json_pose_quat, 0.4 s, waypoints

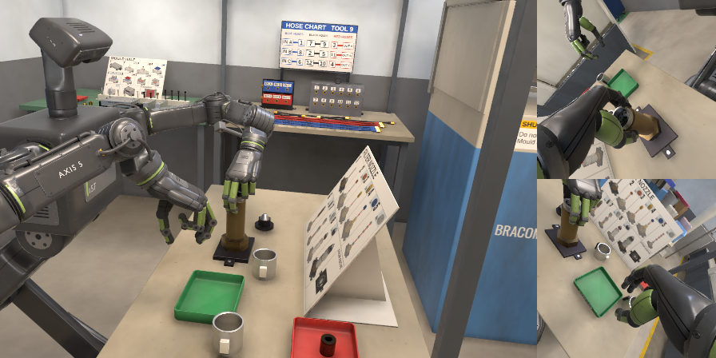R 376 -230 177, 0 0 -100, 92 39 0, 39, tips 14 19 124, 24 74 125, 6 74 125, -10 40 66, -21 39 60. L 431 39 133, 0 0 -100, 21 98 0, 41, tips 15 -18 124, 24 -74 125, 6 -74 125, -10 -43 56, -22 -42 51. Base. Camera 581 -942 572, -7 94 -35, 99 10 6
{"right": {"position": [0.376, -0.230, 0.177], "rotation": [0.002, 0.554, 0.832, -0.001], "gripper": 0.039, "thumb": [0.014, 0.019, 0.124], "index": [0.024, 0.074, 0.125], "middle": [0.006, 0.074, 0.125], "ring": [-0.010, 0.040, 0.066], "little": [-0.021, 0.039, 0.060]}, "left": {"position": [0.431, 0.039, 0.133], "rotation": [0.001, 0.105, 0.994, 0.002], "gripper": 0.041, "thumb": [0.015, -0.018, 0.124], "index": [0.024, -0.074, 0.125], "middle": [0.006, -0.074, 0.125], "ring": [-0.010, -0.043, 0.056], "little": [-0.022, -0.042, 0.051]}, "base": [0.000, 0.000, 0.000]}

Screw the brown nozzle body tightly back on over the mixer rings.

{"right": {"position": [0.375, -0.231, 0.177], "gripper": 0.040, "thumb": [0.015, 0.019, 0.124], "middle": [0.006, 0.073, 0.125]}, "left": {"position": [0.430, 0.039, 0.134], "rotation": [0.001, 0.485, 0.874, 0.000], "gripper": 0.027, "thumb": [0.016, -0.029, 0.122], "index": [0.023, -0.068, 0.124], "middle": [0.006, -0.067, 0.123], "ring": [-0.010, -0.042, 0.056], "little": [-0.021, -0.041, 0.051]}}
